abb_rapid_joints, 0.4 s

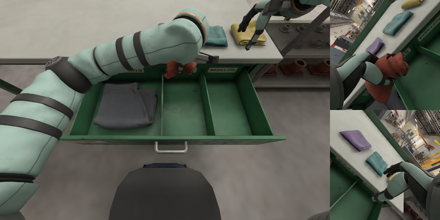R joints 85 78 -37 114 99 -103 85, 597 -252 335, 8 0 -100, 100 1 8, 65, tips 12 0 105, 18 78 106, 3 79 106. L joints 97 25 -56 98 85 -127 123, 573 -57 240, 5 0 -100, -100 3 -5, 18, tips 13 -19 105, 18 -50 106, 3 -50 105. Torso joints 97. Base. Head 0 45. Camera 246 -2 549, 42 0 -91, 0 -100 0
T_ROB_R: MoveAbsJ [85.0,78.3,-37.3,113.9,99.3,-102.7,85.1], vmax, fine, tool0;
T_ROB_R: g_MoveTo 65.4;
T_ROB_R: Set_thumb [12.4,0.4,104.6];
T_ROB_R: Set_index [17.7,78.2,105.8];
T_ROB_R: Set_middle [3.3,78.6,105.6];
T_ROB_L: MoveAbsJ [97.1,25.0,-56.4,98.4,85.3,-127.2,123.1], vmax, fine, tool0;
T_ROB_L: g_MoveTo 18.0;
T_ROB_L: Set_thumb [13.1,-19.2,105.1];
T_ROB_L: Set_index [17.5,-50.0,105.8];
T_ROB_L: Set_middle [3.0,-49.6,105.3];
Set_torso [96.7];
Set_base [0.0,0.0,0.0];
Set_head [-0.1,45.0];

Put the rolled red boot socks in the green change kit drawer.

T_ROB_R: g_MoveTo 65.3;
T_ROB_R: Set_thumb [12.5,0.3,104.6];
T_ROB_R: Set_index [17.6,77.8,105.7];
T_ROB_R: Set_middle [3.3,78.2,105.6];
T_ROB_L: MoveAbsJ [93.8,20.7,-60.9,97.9,79.9,-125.6,127.3], vmax, fine, tool0;
T_ROB_L: g_MoveTo 2.5;
T_ROB_L: Set_thumb [13.1,-23.5,104.2];
T_ROB_L: Set_index [17.5,-47.5,105.1];
T_ROB_L: Set_middle [3.2,-47.6,104.6];
Set_base [0.0,-0.1,0.0];
